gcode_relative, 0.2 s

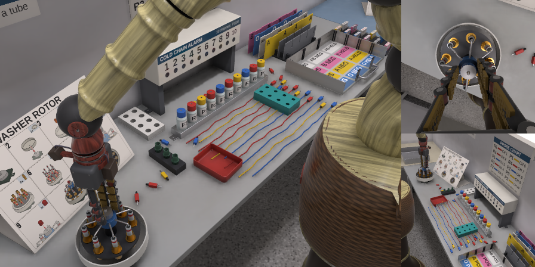R 606 339 161, 0 0 -100, 17 -98 0, 36. Base. Camera 189 764 871, 29 -70 -65, -93 -38 0

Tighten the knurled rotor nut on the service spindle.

G91 G1 X0.0 Y0.0 Z0.0 A0.0 B0.0 C0.0 S16.0
